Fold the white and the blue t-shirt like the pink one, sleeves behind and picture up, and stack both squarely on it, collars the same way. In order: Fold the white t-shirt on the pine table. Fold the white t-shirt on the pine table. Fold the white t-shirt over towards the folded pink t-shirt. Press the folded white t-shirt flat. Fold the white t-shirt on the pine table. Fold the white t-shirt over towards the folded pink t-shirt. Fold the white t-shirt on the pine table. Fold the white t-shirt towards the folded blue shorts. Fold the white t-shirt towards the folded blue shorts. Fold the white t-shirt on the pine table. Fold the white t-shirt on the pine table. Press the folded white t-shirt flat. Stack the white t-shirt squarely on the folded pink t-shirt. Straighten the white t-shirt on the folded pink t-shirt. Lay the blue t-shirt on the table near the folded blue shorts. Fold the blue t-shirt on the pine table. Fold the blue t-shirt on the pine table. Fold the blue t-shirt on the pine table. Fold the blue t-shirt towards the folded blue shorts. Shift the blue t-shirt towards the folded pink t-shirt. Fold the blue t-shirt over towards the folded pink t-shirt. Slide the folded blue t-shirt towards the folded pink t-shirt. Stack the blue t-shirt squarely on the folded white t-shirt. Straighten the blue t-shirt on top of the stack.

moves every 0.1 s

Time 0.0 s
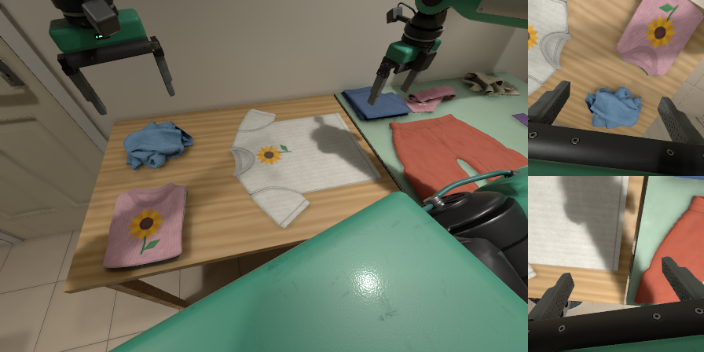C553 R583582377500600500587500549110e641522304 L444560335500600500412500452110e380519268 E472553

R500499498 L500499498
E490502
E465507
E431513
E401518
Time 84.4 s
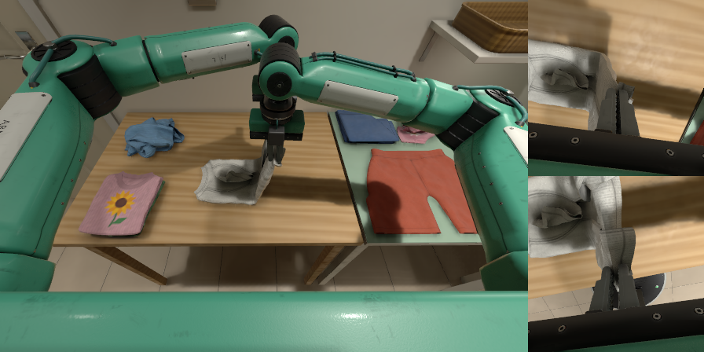C553 R507601340500600500600500497008e598562330 L507601373500600500600500498002e424547331 E500553

R485488500500500500500e487482505 L485489499
R492494499 L493494499
hold
R501500499 L500500499
hold
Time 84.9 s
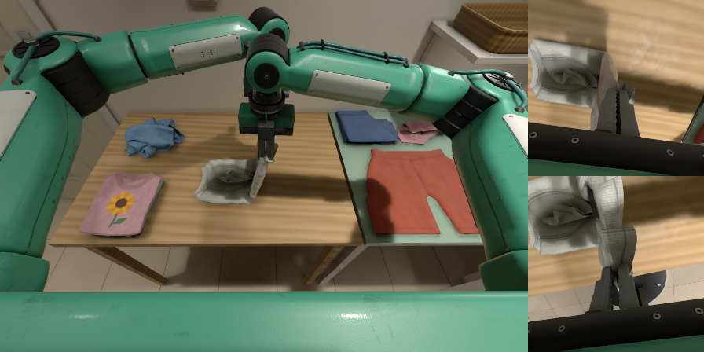C553 R503598340500600500600500497008e594558331 L503599373500600500600500497002e421546330 E500553

hold
hold
hold
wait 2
Re501485500 Le501502500
Re503467498
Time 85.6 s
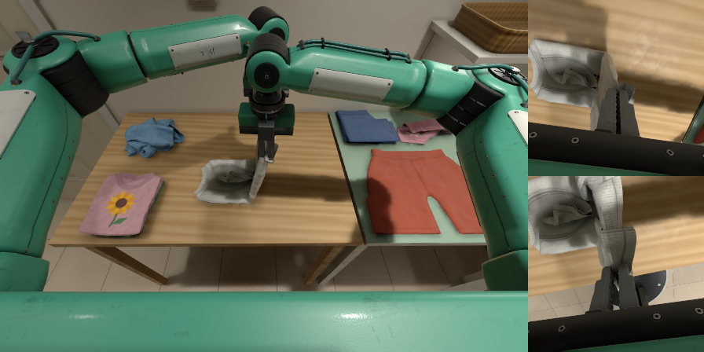C553 R503598340500600500600500497008e595555331 L503598373500600500600500497002e420546330 E500553

R500499499500500500500e503456496
Re499456495
Re497455493
Re494456492
Re491458491
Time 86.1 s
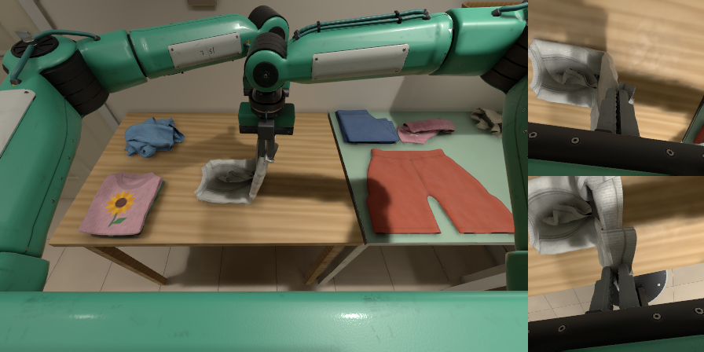C553 R503598340500600500600500497008e594531328 L503598373500600500600500497002e421546330 E500553

Re489458489
Re487459488
Re484461487
Re482462486
Re479464485
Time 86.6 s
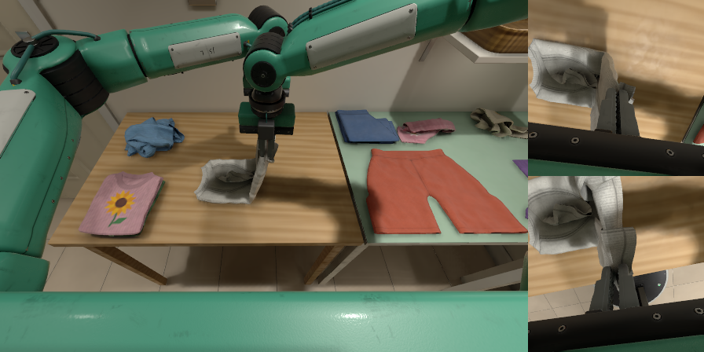C553 R503598340500600500600500498008e587509321 L503598373500600500600500497002e421546330 E500553

Re477466484
R500499498500501500500e475469484
Re474471483
R497496499e480481489 L498496499
R493492500e493498499 L494492499
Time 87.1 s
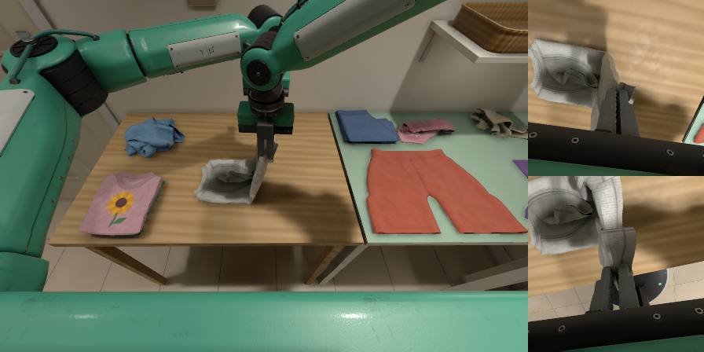C553 R502597340500600500600500497008e576492312 L503597374500600500600500497002e421546330 E500553

R487486500e501509507 L489485500
R481480500e498509507 L484480500
R477476500500499500500e490502503 L480476500499499500500
R476475500e486498500 L478475499
R476475501500499500500e485497500 L478474500500499500500
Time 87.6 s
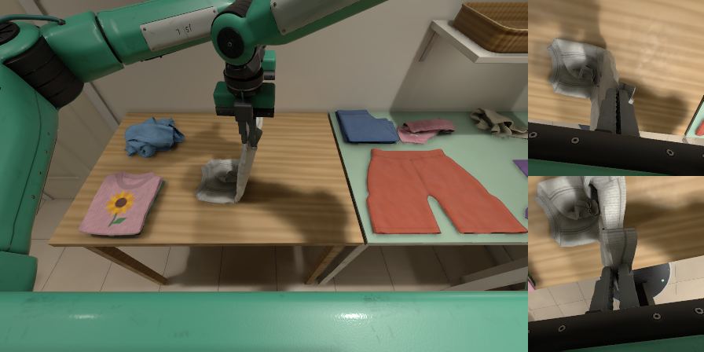C553 R491586341500600500600500498008e573493312 L493586374501600499600499498002e414541327 E500553

R477475501500498500500e484498500 L479474502
R478475502500498500500e484499500 L479475502500498500500
R479475503500498501500e484500500 L478474503500497500500
R480475504500497501500 L478474503500497501500
R481475504500497500500 L478474504500497501500
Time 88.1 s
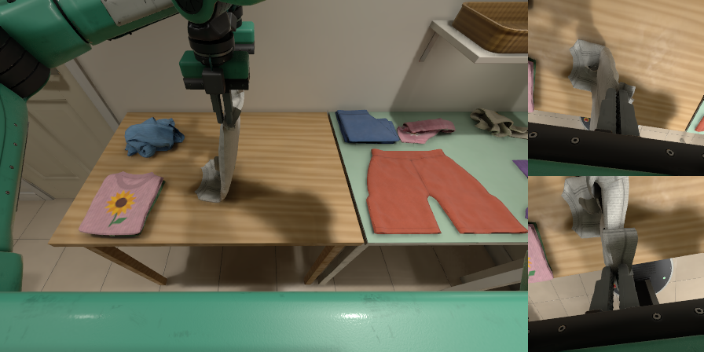C553 R480573342500600500600500502008e565491311 L482573376500600500600500502002e406535324 E500553

R483476505500497500500 L478475504500497500500
R485476505500496500500 L478476505500496500500
R489477507501495500500e489500500 L477477507500495500500
R493478508501494500500e491500500 L477477508500494501500
R497479510501491501500e495503502 L477478508501492501500e494482492
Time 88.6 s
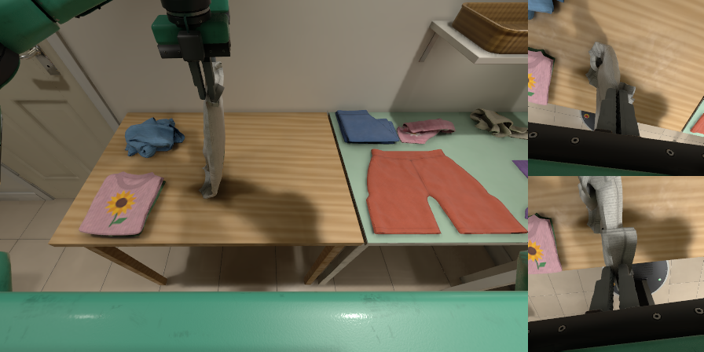C553 R473561346500600500599500511008e559491311 L469561379500600499599500511002e401530320 E500553

R501481513501488501500e498506504 L479480510501488500500e496480491
R504483516502486500500e499507505 L482483512502486500500
R505486518502485500500e499507506 L485486511502485500500
R505489518502485500500 L487489511503485500500
R505490517503485500500 L489490511503484500500
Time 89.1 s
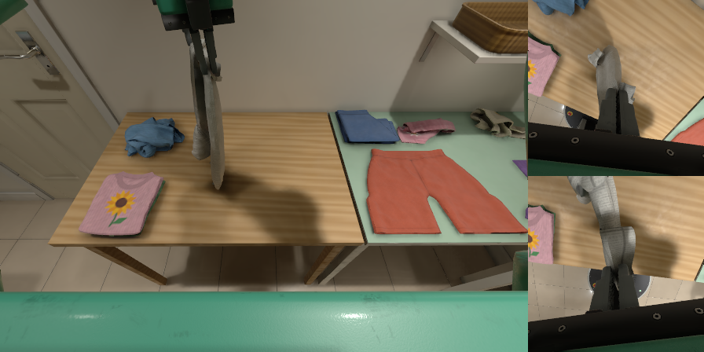C553 R474554355500600503593499537007e559493312 L460554386500600503593499537002e399523317 E500553

R505492516503485500500 L491491510503485500500
R505493516503485499500 L493492509503485500500
R505494518503485499500 L493493509503485499500
R505495518503484499500 L493495510502484499500
R506496518503484499500e497508506 L493496509502484499500
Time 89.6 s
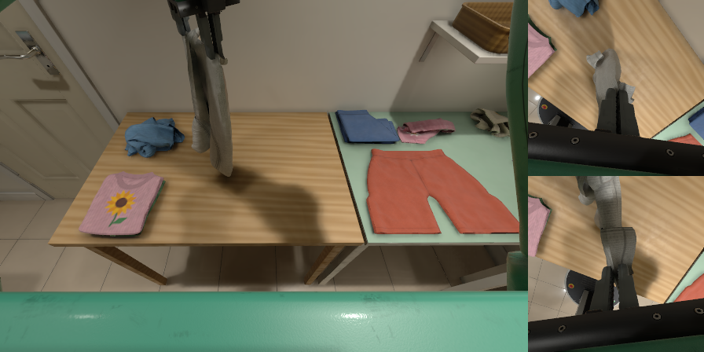C553 R476551365500600507579495561007e559497315 L455551391500600507579496562002e400521316 E500553

R506497519503485499500e496507505 L496497509503485499500
R506498519503485499500e496509506 L496497508503485499500
R505499519503485499500e496511507 L496498507503485499500
R506499519503485499500e496511507 L496498507503485499500
R506498519503485498500e495510506 L497498506503485498500
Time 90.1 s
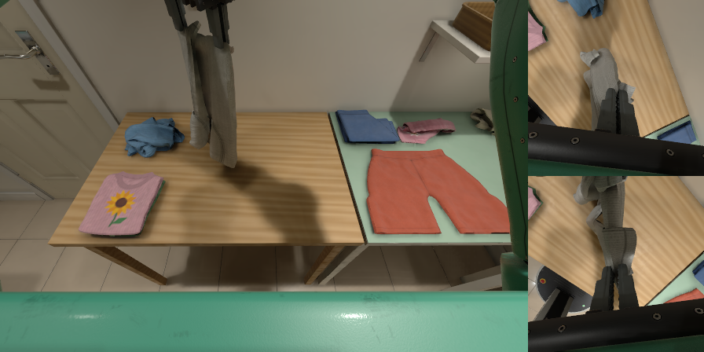C553 R479550376500599512559490580007e558500318 L452550396500599512559491580002e400520316 E500553

R506498519503485498500e495510506 L498498505503485498500
R506499520503485498500e494510506 L497498505503485498500
R507499521504485498500 L497499506504485498500
R507499523504485498500 L498499507504485498500
R507499524504485498500 L499499508504485497500
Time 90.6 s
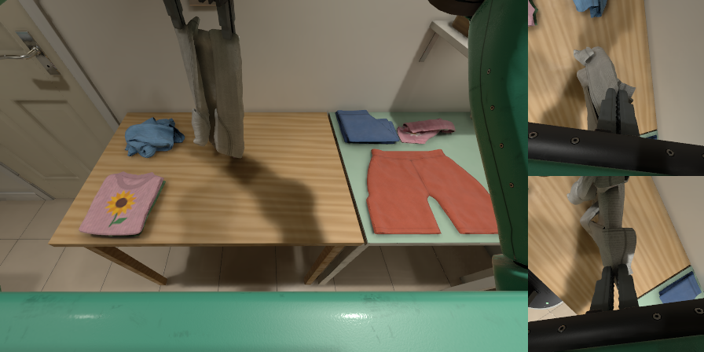C553 R481550388500598517534484593007e556505320 L450550400500598518534483593002e399520316 E500553

R507499526505486497500 L499498509504486497500
R506499529505486497500 L499499511505486497500
R505499531506487497500 L500498514505487497500
R505499533506488498500e478516504 L501499517506488497500
R505500534507490498500e473516504 L502499520506490498500
